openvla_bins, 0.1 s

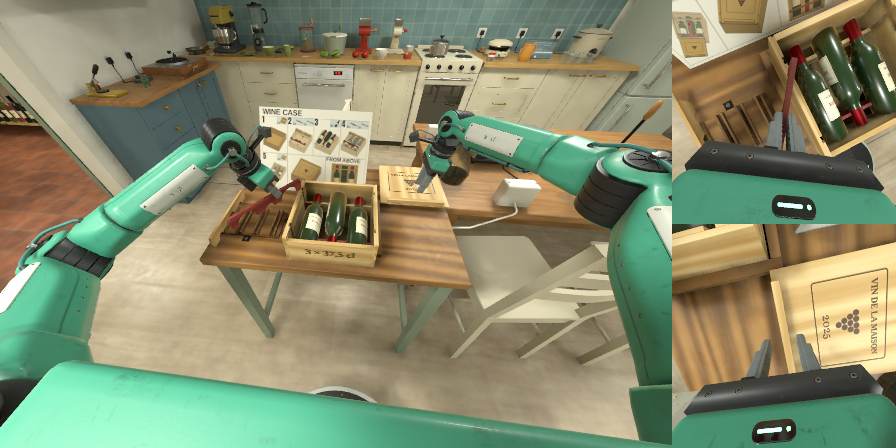R 285 -131 758, -21 66 72, 12 -71 69, 37. L -176 -92 650, 27 40 88, 74 49 -46, 7. Base. Head 7 46. Camera 566, 0 -69 -72

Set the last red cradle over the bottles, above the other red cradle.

128 128 128 128 128 128 86 146 134 122 129 143 144 0 128 128 128 128 128
